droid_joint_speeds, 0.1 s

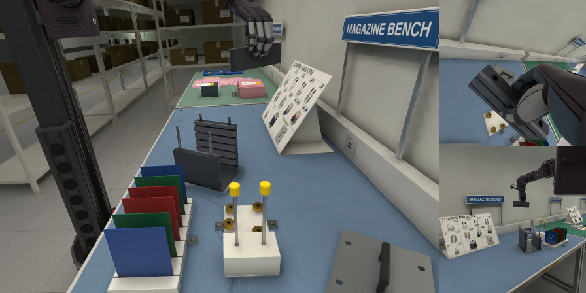R joints 96 56 -114 43 -107 59 -117, 561 -581 361, 0 0 -100, 41 -91 0, 19, tips 12 23 104, 17 54 105, 3 54 104, -11 52 102, -23 51 92. Torso joints 878. Base. Camera 326 -1163 415, 20 88 -43, 97 -24 -6

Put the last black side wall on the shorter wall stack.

[0.06, 0.24, -0.17, 0.62, -0.34, 0.31, 0.99, 0.95, 0.000, 0.000, 0.000, 0.000, 0.000, 0.000, 0.000, 0.000, 0.000, 0.000, 0.000, 0.000, 0.000, 0.000, 0.000, 0.000, 0.000, 0.000, 0.00]
